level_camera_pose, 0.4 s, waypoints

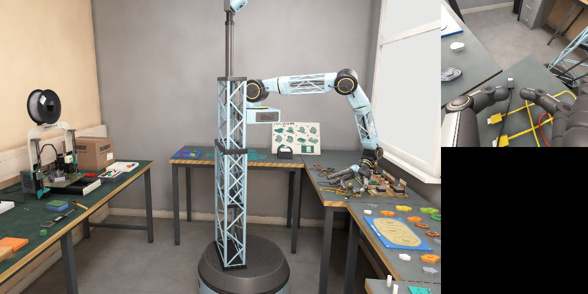R 715 594 1590, -62 67 -41, -64 -12 76, 18, tips 0 -21 158, 30 125 157, 0 20 160, -30 125 157. Base. Camera 635, 0 21 98, 100 0 0
R679649648438567459436488576018t500500500i500500500m500500500r500500500 B500500500

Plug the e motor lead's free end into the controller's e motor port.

R677657644439567458435488575018i500501500
